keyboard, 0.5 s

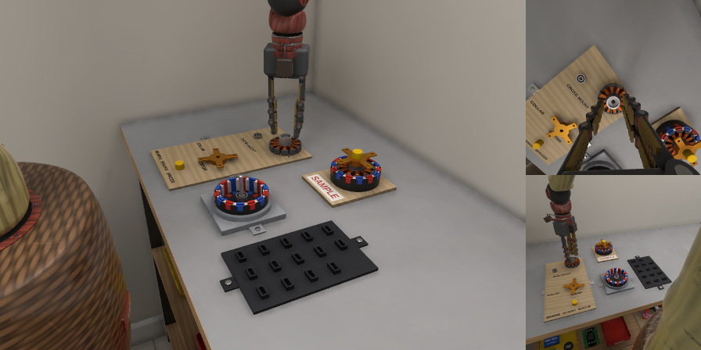R 48 407 903, 0 100 0, 99 0 -17, 38. Camera 471, 0 51 86, 100 1 0

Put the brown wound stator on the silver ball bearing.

> f17
